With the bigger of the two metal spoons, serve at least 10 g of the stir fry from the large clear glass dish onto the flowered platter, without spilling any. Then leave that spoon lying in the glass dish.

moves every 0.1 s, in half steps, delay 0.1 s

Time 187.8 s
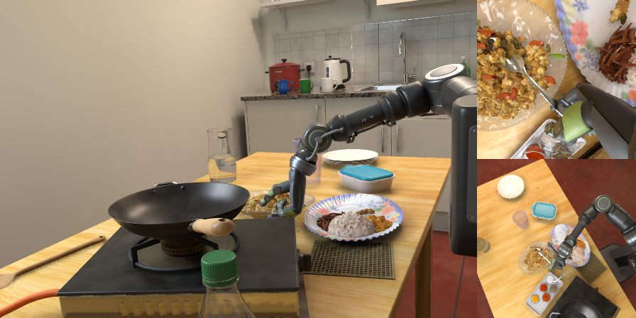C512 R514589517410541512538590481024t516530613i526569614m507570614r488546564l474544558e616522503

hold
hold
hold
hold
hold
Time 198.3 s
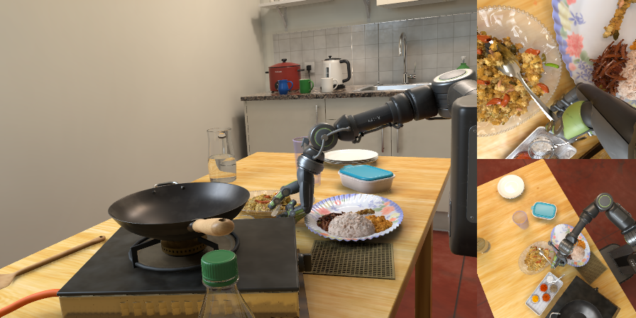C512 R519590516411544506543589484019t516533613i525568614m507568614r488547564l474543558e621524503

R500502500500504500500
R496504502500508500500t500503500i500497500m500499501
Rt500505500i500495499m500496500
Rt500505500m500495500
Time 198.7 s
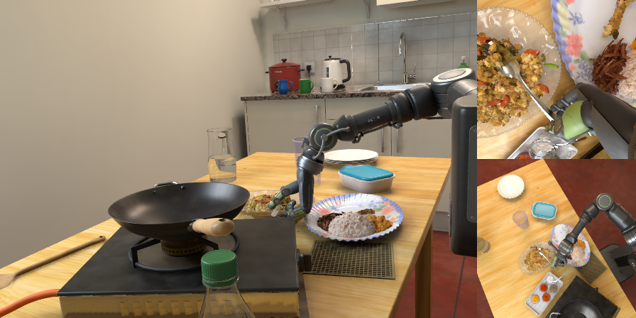C512 R519590517411545508543589483019t516533613i525568613m507568614r488547564l474543558e620524503

Rt500505500m500494500
Rt500506500i500499500m500495500
Rt500506500m500495500
Rt500506500i500499500m500494500
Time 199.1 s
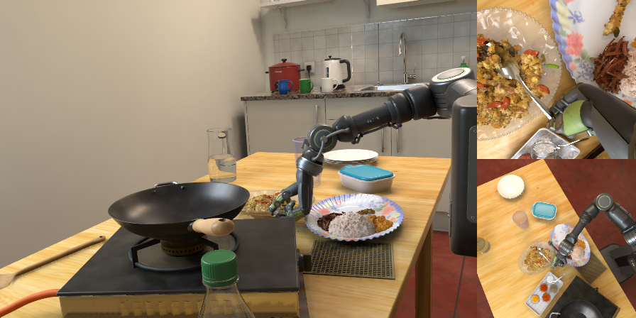C512 R519590517411544509543589483008t516538614i525563613m507562615r488547564l474543558e620524503

Rt500500499i500497500m500494500
R499500497i500497499m500499499
Ri500496499m500500499
Ri501496499
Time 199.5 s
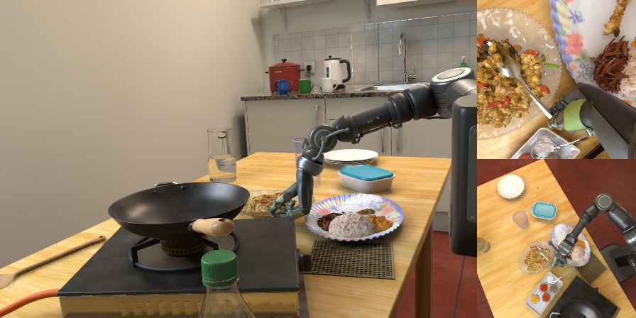C512 R519590517411544509542589483003t516540614i525560612m507558615r488547564l474543558e620524503

Rt501504499i501500500m500497499
Rt501509498i500499500m500495499r500500498l501501499
Rt502512496i499499499m499494498l501500498
Ri499498499r500500498
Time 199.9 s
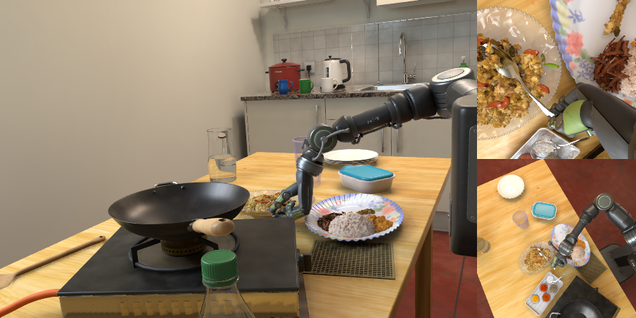C512 R519590517411544509542589483000t516540613i526556611m507557614r488547564l474544558e620524503

Rt502511497i499497499m499494498r500500498l501500498
Rr500500498l501500498
Rr500500498
Rr500500498l500500498
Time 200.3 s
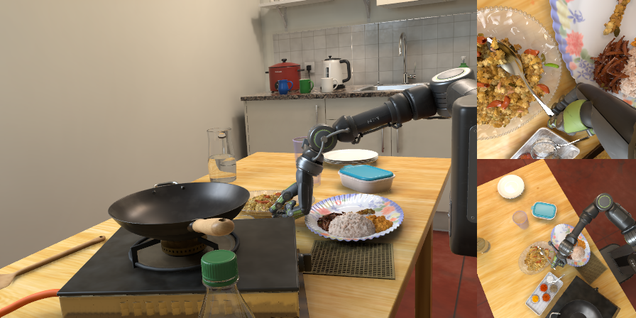C512 R519590517411544509542589483000t516541613i525556611m506556615r488547561l475544555e620524503

hold
Rr499500498l500500498
hold
Rt501510496i500498499m500494497r500500498
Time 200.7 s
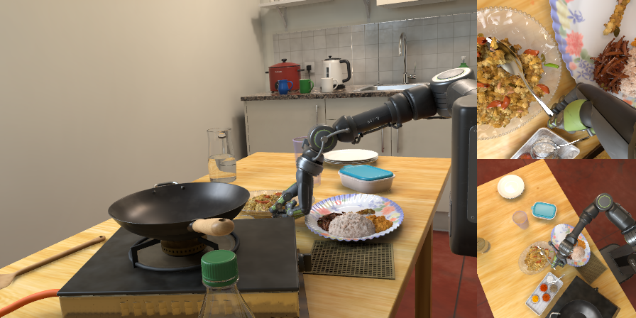C512 R519590517411544509542589483000t516541614i525556611m506556615r488547559l475544553e620524503

hold
hold
Rr500500498l500501499
hold
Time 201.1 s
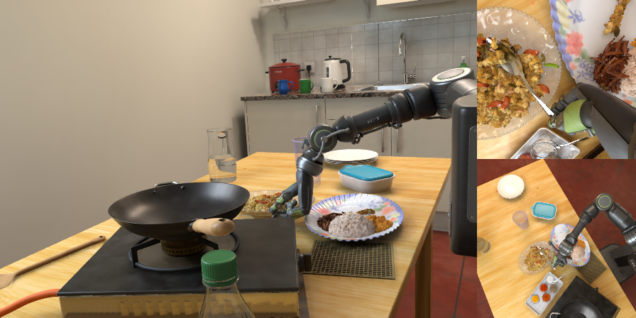C512 R519590517411544509542589483000t516541613i525556611m507556614r488547557l475544552e620524503

hold
hold
hold
hold
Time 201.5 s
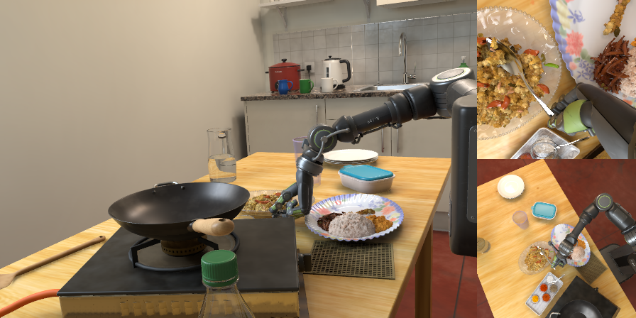C512 R519590517411544509542589483000t516541613i525556611m507556614r488547556l475545551e620524503

hold
hold
hold
hold
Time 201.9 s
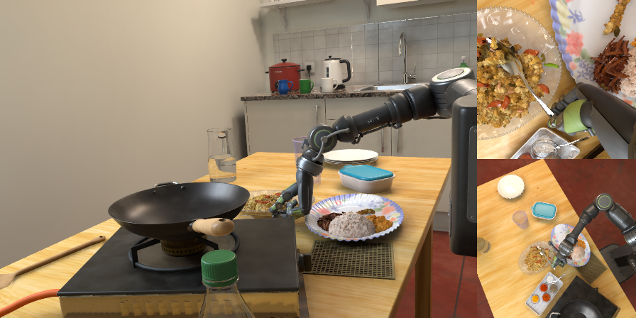C512 R519590517411544509542589483000t516541613i525556611m507556614r488547556l475545551e620524503

hold
R500494500t502515494i499496499m499492496r500501499l499501500
R500486500t503518494m499491496
R498472499i499495499
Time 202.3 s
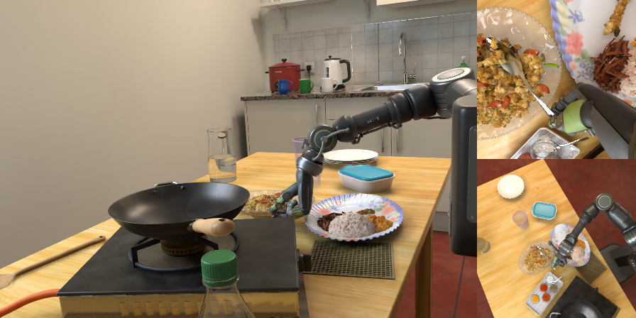C512 R519590517411544509542589483000t516541613i525556611m507556614r488547556l475545551e620524503

R499460497501500503500i499494498
R500448496502496511500t502517493
R503442495503492518500
R508438488498486522500
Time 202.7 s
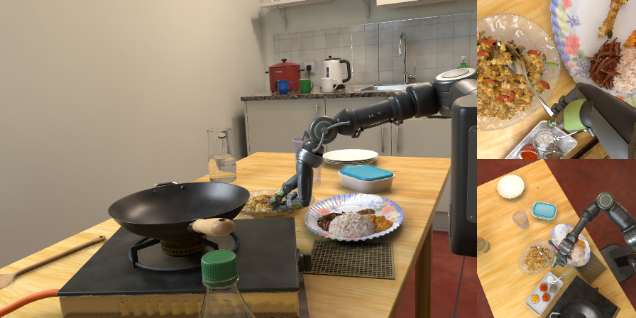C512 R519584517410542508541590483000t516542613i525557611m508555614r488548555l474546551e622524502

R514438478489482524500
R524442463479476522500
R531448456470470517500
R534450451464466512500
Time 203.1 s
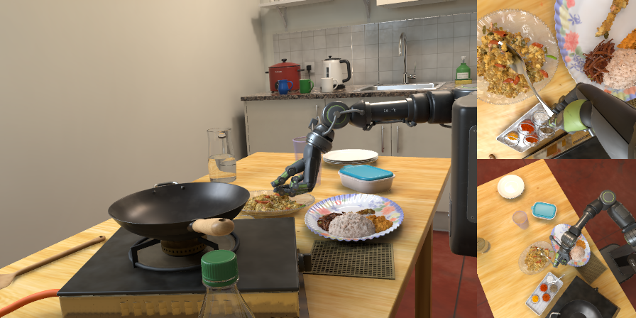C512 R521573514405530499530594483000t516542613i525557611m508555614r488548555l474546551e632533500

R535454453462466511500
R534456458459466512500
R534460462459466512500
R532462468462466511500
